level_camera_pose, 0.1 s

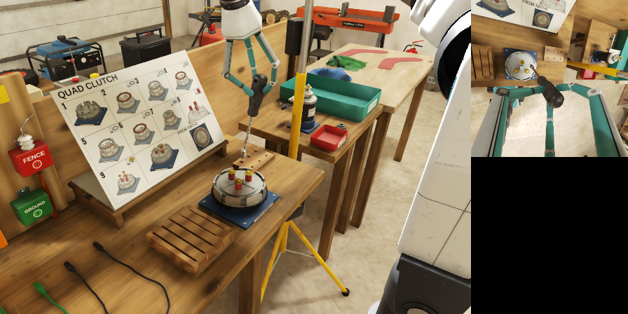R 50 291 742, 24 94 25, 83 -33 44, 27, tips 0 -17 197, 19 10 199, -17 11 199. Base. Camera 591, 0 54 84, 100 0 0
R513573435524594525583467544027t500500500i500500500m500500500 B500500500

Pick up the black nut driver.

R509571429534590527572456554025t500521493i455483479m542483479
